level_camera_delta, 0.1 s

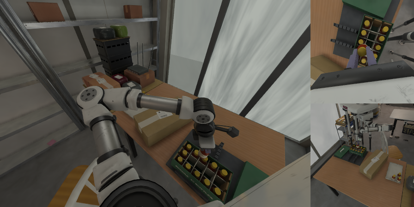R 226 440 213, 35 93 -7, -21 0 -98, 24. Base. Head -21 41. Camera 669, 0 66 75, 100 0 0

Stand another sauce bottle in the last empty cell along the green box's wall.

R534506455499518500496 B500500500 E501500
